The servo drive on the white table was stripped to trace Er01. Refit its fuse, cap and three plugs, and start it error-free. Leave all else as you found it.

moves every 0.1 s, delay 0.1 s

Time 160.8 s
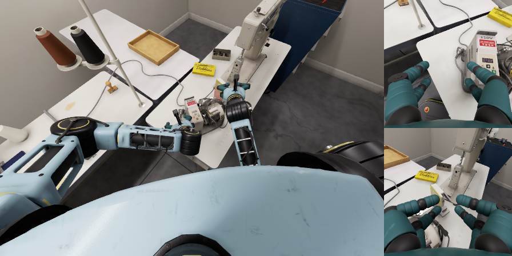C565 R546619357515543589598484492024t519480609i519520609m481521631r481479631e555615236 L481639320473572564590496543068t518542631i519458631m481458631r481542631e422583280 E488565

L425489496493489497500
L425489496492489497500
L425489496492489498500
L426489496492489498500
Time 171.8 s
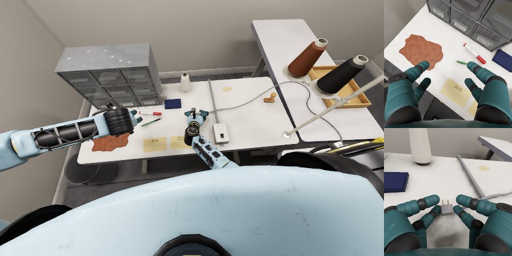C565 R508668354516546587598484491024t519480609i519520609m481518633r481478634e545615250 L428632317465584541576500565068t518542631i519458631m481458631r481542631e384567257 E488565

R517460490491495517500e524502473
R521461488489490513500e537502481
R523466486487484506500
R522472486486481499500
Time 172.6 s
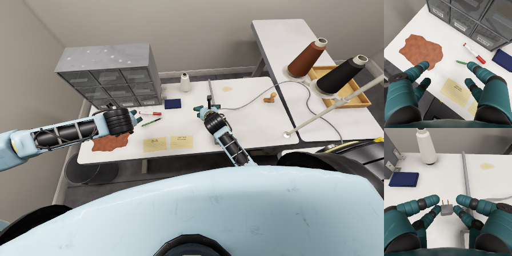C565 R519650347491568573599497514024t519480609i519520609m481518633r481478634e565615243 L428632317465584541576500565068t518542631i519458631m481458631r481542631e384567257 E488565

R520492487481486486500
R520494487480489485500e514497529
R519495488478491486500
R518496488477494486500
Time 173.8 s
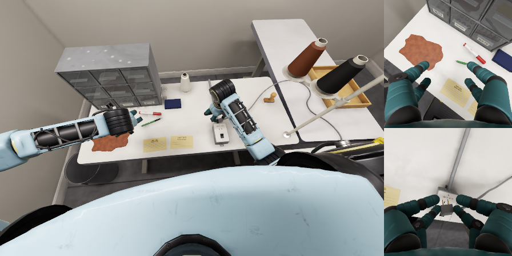C565 R533647336513599511590484540024t519480609i519520609m481518633r481478634e567613268 L428632317465584541576500565068t518542631i519458631m481458631r481542631e384567257 E488565

R509504497477512490500e532457568
R512504497477514490500e521457560
R512504498477515490500e507461551
R510505498478515491500e497466542
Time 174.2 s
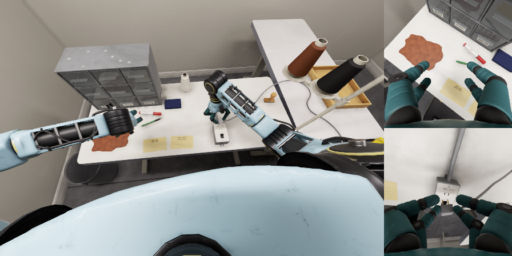C565 R534649334523596485592483535024t519480609i519520609m481518633r481478634e574602287 L428632316465584541576500565068t518542631i519458631m481458631r481542631e384567257 E488565

R508509499482512492500e491475531
R506511499487509495500e489484520
R504510500
R502505499497503499500
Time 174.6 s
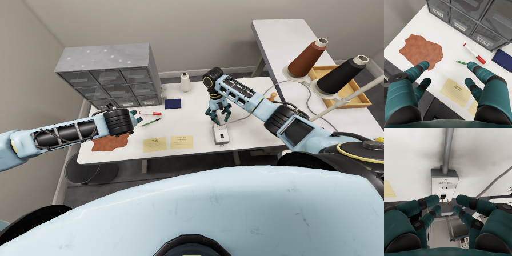C565 R537651333528588463595481526024t519480609i519520609m481518633r481478634e573594298 L428632316465584541576500565068t518542631i519458631m481458631r481542631e384567257 E488565

R501502499
hold
hold
hold
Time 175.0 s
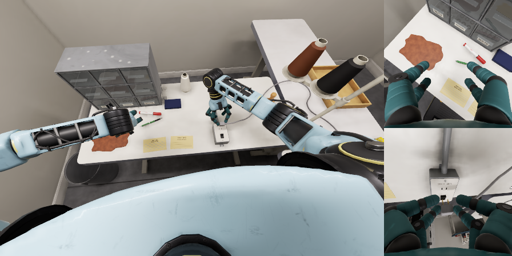C565 R537653333528587459595481524024t519480609i519520609m481518633r481478634e572593299 L428632316465584541576500565068t518542631i519458631m481458631r481542631e384567257 E488565

hold
hold
hold
hold
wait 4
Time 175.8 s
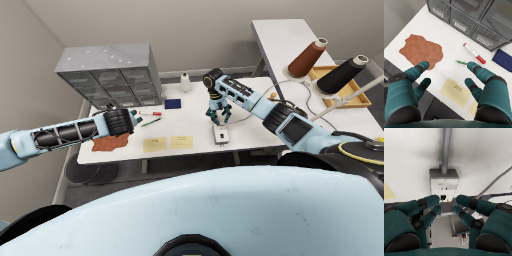C565 R537653333528587459595481524024t519480609i519520609m481518633r481478634e572593299 L428632316465584541576500565068t518542631i519458631m481458631r481542631e384567257 E488565

hold
hold
hold
hold
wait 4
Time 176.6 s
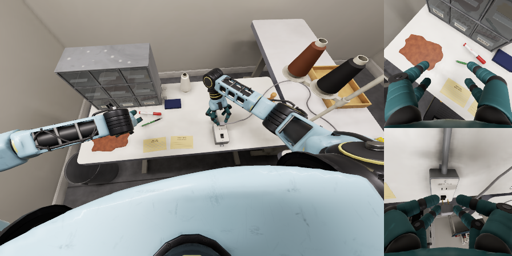C565 R537653333528587459595481524024t519480609i519520609m481518633r481478634e572593299 L428632316465584541576500565068t518542631i519458631m481458631r481542631e384567257 E488565

R501503499499500500500
R502507499498500500500e496497504
R502511499497500500500e494496506
R503512500496500500500e493495506
R503513500496501500500e492497505
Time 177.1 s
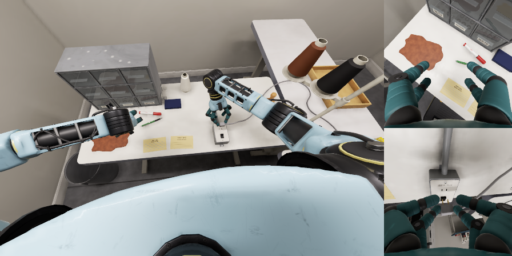C565 R538655333528586457595481525024t519480609i519520609m481518633r481478634e571592300 L428632316465584541576500565068t518542631i519458631m481458631r481542631e384567257 E488565

R502513500496501500500
R502512499497501500500
R502512499497500501500
hold
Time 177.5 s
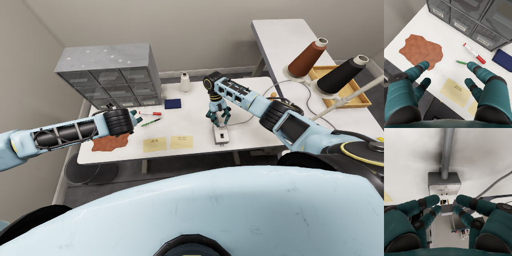C565 R538659334528584454595482525024t519480609i519520609m481518633r481478634e569592301 L428632316465584541576500565068t518542631i519458631m481458631r481542631e384567257 E488565

hold
R501501499500500500500
hold
hold
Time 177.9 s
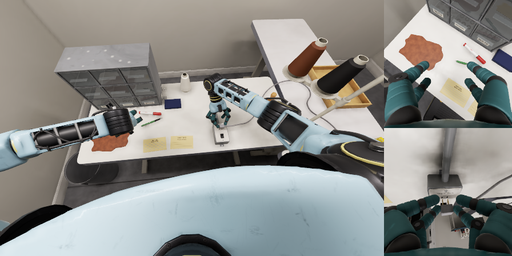C565 R539661334527584452595483525024t519480609i519520609m481518633r481478634e568592301 L428632316465584541576500565068t518542631i519458631m481458631r481542631e384567257 E488565

hold
hold
hold
hold
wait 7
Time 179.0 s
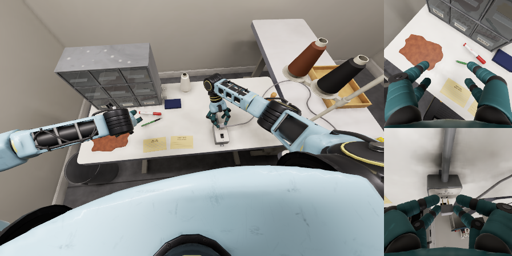C565 R539661334527584452595483525024t519480609i519520609m481518633r481478634e568592301 L428632316465584541576500565068t518542631i519458631m481458631r481542631e384567257 E488565

hold
hold
hold
hold
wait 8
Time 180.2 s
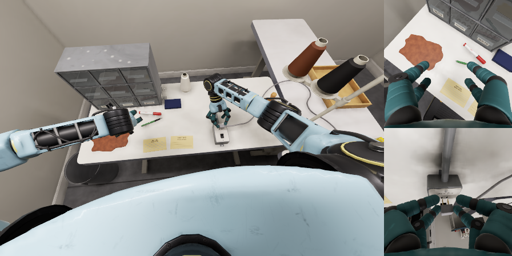C565 R539661334527584452595483525024t519480609i519520609m481518633r481478634e568592301 L428632316465584541576500565068t518542631i519458631m481458631r481542631e384567257 E488565

hold
hold
hold
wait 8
R500502499
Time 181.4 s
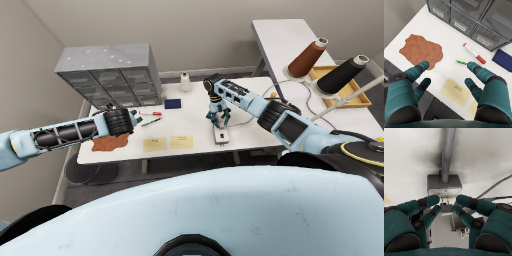C565 R539661334527584452595483525024t519480609i519520609m481518633r481478634e568592301 L428632316465584541576500565068t518542631i519458631m481458631r481542631e384567257 E488565

R500504498500500501500
R500505498
R500505499
R500504499
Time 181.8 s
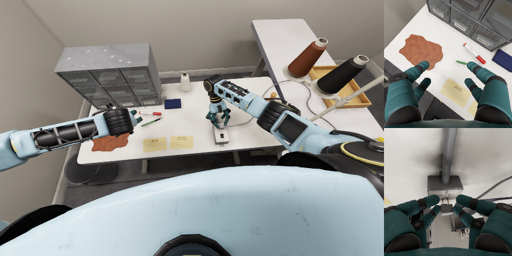C565 R539662333526584452596484525024t519480609i519520609m481518633r481478634e567592300 L428632316465584541576500565068t518542631i519458631m481458631r481542631e384567257 E488565

R500503499
R501502499
hold
hold
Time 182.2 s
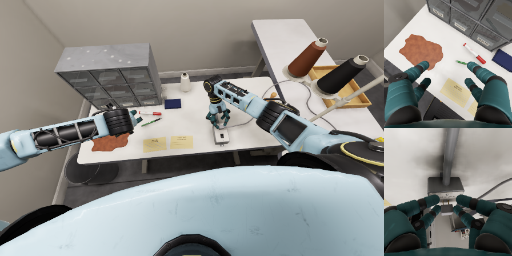C565 R539663333526584452596484525024t519480609i519520609m481518633r481478634e567593300 L428632316465584541576500565068t518542631i519458631m481458631r481542631e384567257 E488565

hold
hold
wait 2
R500501499
R500503499
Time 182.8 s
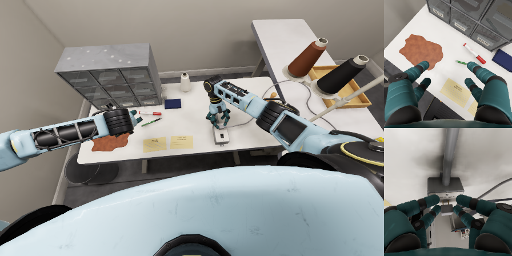C565 R539663333526584452596484525024t519480609i519520609m481518633r481478634e567593301 L428632316465584541576500565068t518542631i519458631m481458631r481542631e384567257 E488565

R500504499
R500505499
R500505499
R501506499
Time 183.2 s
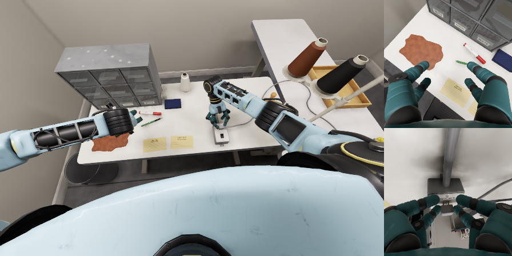C565 R538664334526584452596484525024t519480609i519520609m481518633r481479634e566593301 L428632316465584541576500565068t518542631i519458631m481458631r481542631e384567257 E488565

R501507498r500508498
R501506498
R501505498
Rm500490497
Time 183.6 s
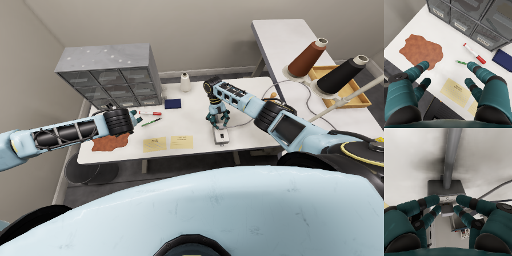C565 R539665334527584452595484525024t519480609i519520609m481518633r481479633e565593301 L428632316465584541576500565068t518542631i519458631m481458631r481542631e384567257 E488565

hold
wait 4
Rm500505500r500501500
Rm500508500r500501500
Rr500499500
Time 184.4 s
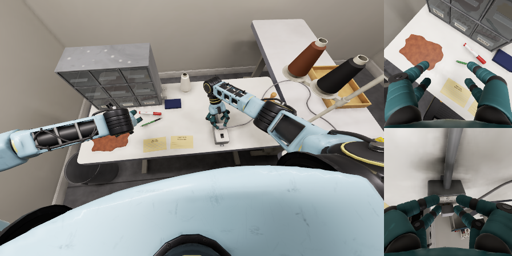C565 R538666334526583452595484525024t519480609i519520609m481519633r481480633e565593301 L428632317465584541576500565068t518542631i519458631m481458631r481542631e384567257 E488565

Rm500508500
Rm500505500r500497501
Rm500500501r500496502
Rm500497500r500497502
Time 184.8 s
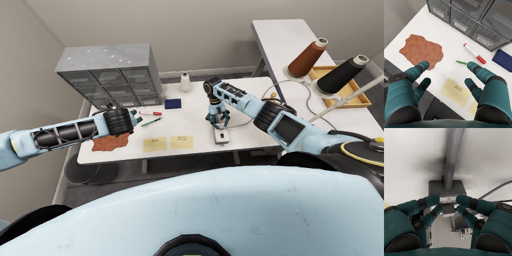C565 R538666334526584452596485525024t519480609i519520609m481526632r481481632e565593301 L428632317465584541576500565068t518542631i519458631m481458631r481542631e384567257 E488565

Rm500496500
R502503499m500496500
Rr500497502
Rr500496502
hold
Rr500495502
Rr500494501
Rr500493501
R502499498
R502495498502500500500r500493501
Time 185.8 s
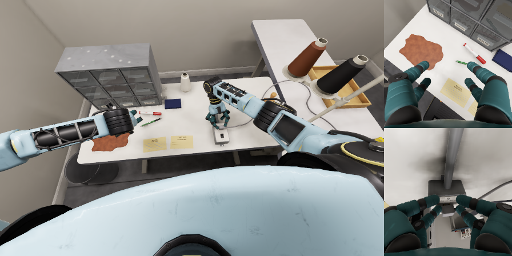C565 R538666334526584452596485525024t519480609i519520609m481523633r481480633e565593301 L428632317465584541576500565068t518542631i519458631m481458631r481542631e384567257 E488565

R502491498505502503500r500493501
R502488497508504506500r500496500
R502487495512506509500m500500499r500502499
R503488494514508512500r500503498
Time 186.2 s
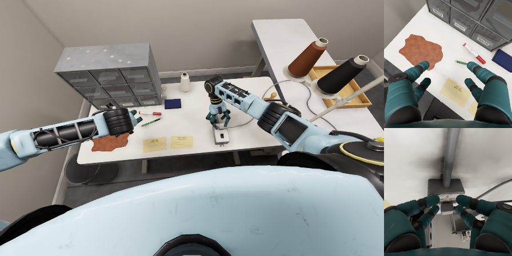C565 R539664333524586455596486523024t519480609i519520609m481522633r481473634e569593299 L428632316465584541576500565068t518542631i519458631m481458631r481542631e384566256 E488565

R504489494516509513500m500501499
R504490494516509513500m500501499r500502498
R503492495512506510500
hold
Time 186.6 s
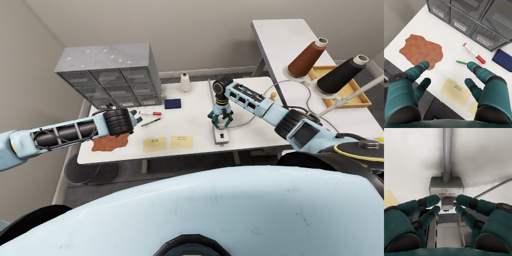C565 R539661332509594468599495513024t519480609i519520609m481522632r481477632e583594293 L428632316465584541576500565068t518542631i519458631m481458631r481542631e383567257 E488565

hold
hold
hold
hold
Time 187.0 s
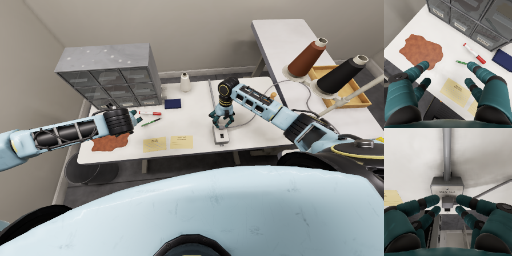C565 R539660332503596474599500511024t519480609i519520609m481523631r481477631e588594290 L428632317465584541576500565068t518542631i519458631m481458631r481542631e383567257 E488565

R501500499m500493500r500507500
Rm500495501r500505501
Rm500495501r500505501
Rm500494500r500506500
